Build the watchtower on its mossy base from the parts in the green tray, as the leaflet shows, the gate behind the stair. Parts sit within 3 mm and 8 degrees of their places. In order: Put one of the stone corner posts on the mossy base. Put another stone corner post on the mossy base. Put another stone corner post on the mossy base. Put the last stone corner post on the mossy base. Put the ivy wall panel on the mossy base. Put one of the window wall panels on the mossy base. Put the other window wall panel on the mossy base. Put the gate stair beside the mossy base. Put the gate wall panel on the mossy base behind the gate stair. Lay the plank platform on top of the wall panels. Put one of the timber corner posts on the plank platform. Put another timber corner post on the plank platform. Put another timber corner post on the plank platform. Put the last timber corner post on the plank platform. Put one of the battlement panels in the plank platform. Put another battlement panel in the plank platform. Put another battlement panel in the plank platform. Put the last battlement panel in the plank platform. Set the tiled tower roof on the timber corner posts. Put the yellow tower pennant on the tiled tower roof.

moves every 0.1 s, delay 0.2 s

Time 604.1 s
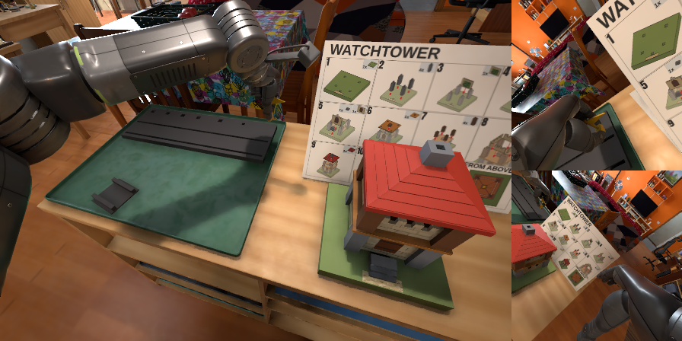C549 R616530275500600500495500600096t515488623i521606624m504606625r487607622l472604602e632539202 L506572360502600501472502404001t515464624i516441625m507455563r490457556l478458551e427526299

L529473458500500499500e520480495
L530473458e521481494
L530470459500500499500e524478492
L529473458
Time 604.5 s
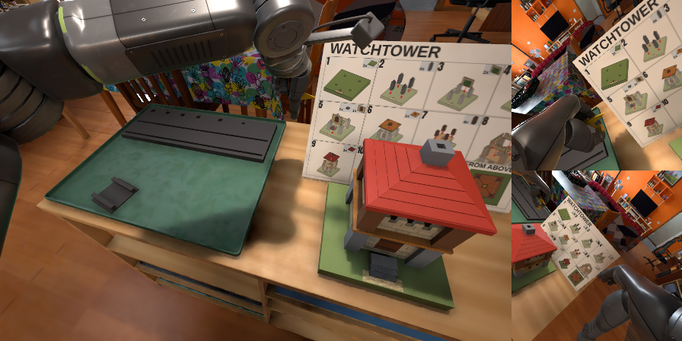C549 R616530275500600500495500600096t515488623i521606624m504606625r487607622l472604602e631539202 L517563345503600501472502404001t515464624i516441625m507455563r490457556l478458551e432520298

L529472459500500499500
L530473458
L530472459
L530472458500500499500e531479483
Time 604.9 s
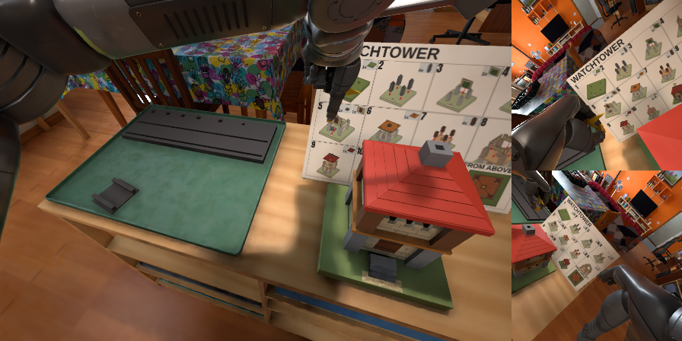C548 R615530275500600500495500600096t515488623i521606624m504606625r487607622l472604602e631539202 L529552328504600501472502404001t515464624i516441625m507455563r490457556l478458551e441512295

L529474459
L529477459
L527483461500500499500
L521495470
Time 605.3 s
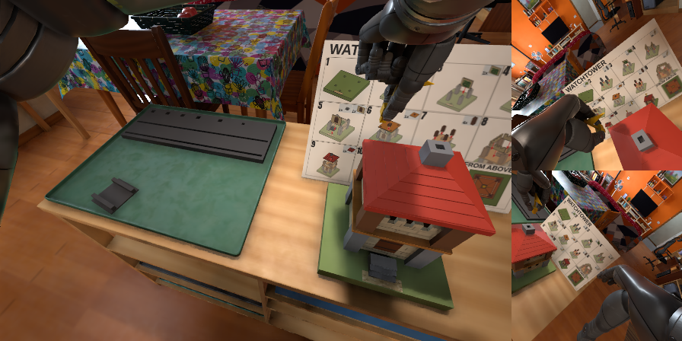C548 R615530275500600500495500600096t515488623i521606624m504606625r487607622l472604602e631539202 L544540309505600502472503404001t515464624i516441625m507455563r490457556l478458551e456502286

L512505481
L505506492
hold
L499499499
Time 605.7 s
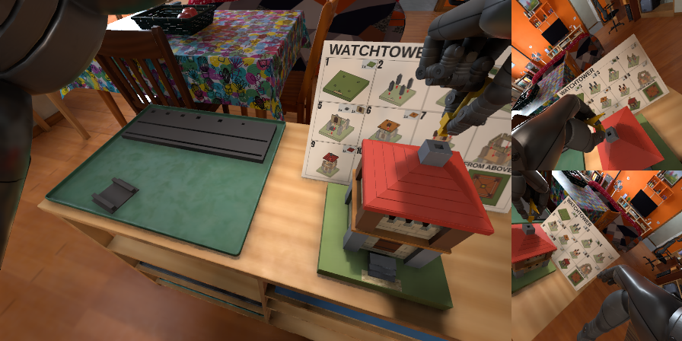C548 R615530275500600500495500600096t515488623i521606624m504606625r487607622l472604602e631539203 L551539299505600502472503404001t515464624i516441625m507455563r490457556l478458551e463501284

hold
hold
Lr500502501
hold
hold
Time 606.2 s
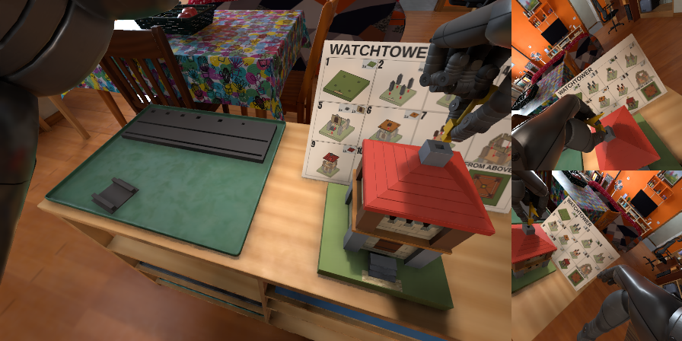C548 R615530275500600500495500600096t515488623i521606624m504606625r487607622l472604602e631539202 L552539299505600502472503404001t515464624i516441625m507455563r490458556l478458551e463501283

Lr500502501
hold
Lr500502501
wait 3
L499500499
L498501500499500500500
L498502500
L498503500
L499504499
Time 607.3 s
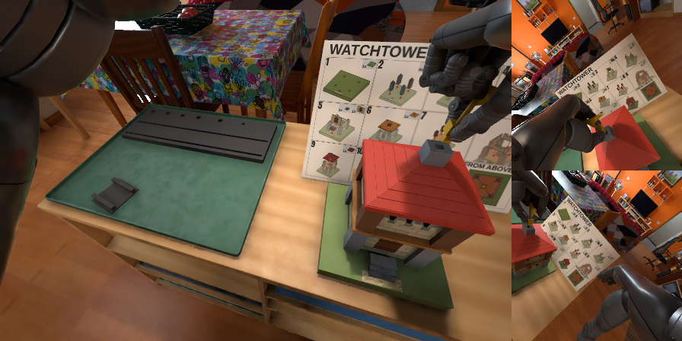C548 R615530275500600500495500600096t515488623i521606624m504606625r487607622l472604602e631539202 L552540299505600501472502404001t515464624i516441625m507455563r490461558l478458551e463501284

L499505499
L499505499
L499505499
L498505499
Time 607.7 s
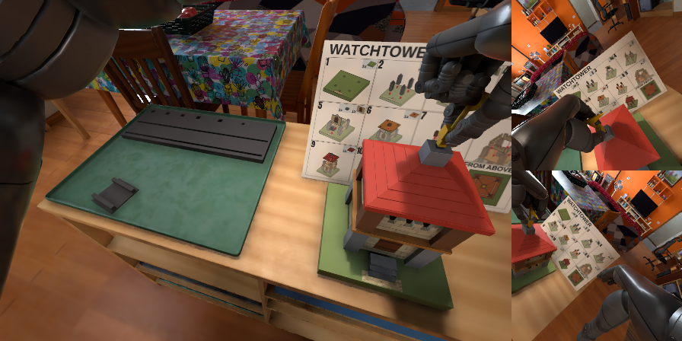C548 R615530275500600500495500600096t515488623i521606624m504606625r487607622l472604602e631539202 L552542299505600501472502404001t515464624i516441625m507455563r490461558l478458551e463502284

L498505499
L499505499e501501500
L499504499e501500499
Le500499499
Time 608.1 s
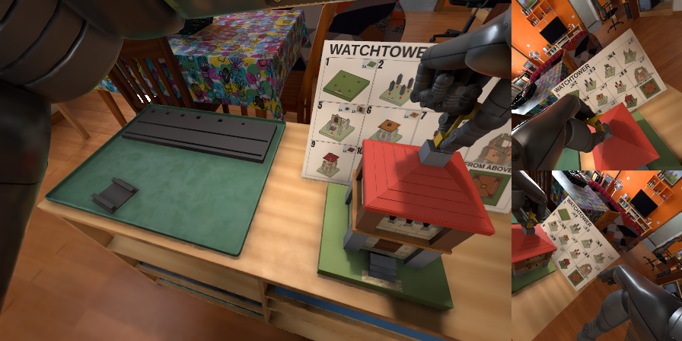C548 R615530275500600500495500600096t515488623i521606624m504606625r487607622l472604602e631539202 L552544299505600501472502404001t515464624i516441625m507455563r490461558l478458551e463503285

L499499499
hold
hold
L499499499
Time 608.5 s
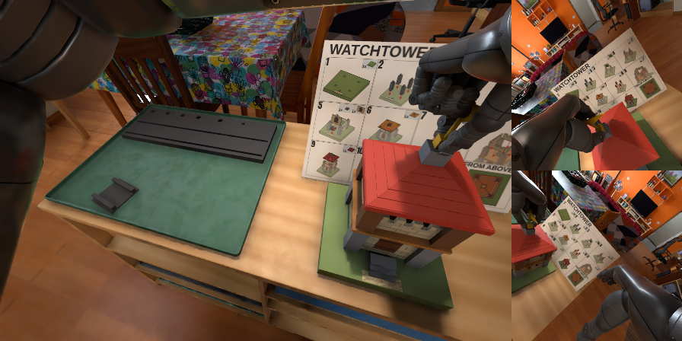C548 R615530275500600500495500600096t515488623i521606624m504606625r487607622l472604602e631539203 L552545299505600501472502404001t515464624i516441625m507455563r490461558l478458551e463502285

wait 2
Lt501491497i502509497r500501500
L499498499t501500500i500501500r500500501
Lt500501500i500499500r500499500
L499497499t500501500i499498500r500499500
Lt500502500i500498500
